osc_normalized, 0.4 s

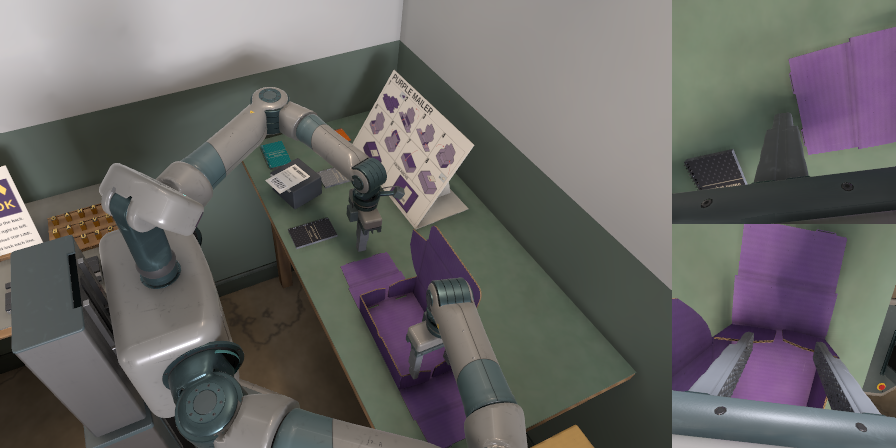R 519 -214 81, 0 0 -100, -100 2 0, 76. L 547 191 37, -4 0 -100, -12 -99 0, 0. Base. Camera 118 -611 1118, 27 62 -74, 91 -41 -1

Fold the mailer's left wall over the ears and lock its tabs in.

[0.000, 0.000, 0.000, 0.000, 0.000, 0.000, -0.19, -0.001, -0.009, -0.093, 0.002, 0.002, 0.004, 1.00, 0.000, 0.000, 0.000]
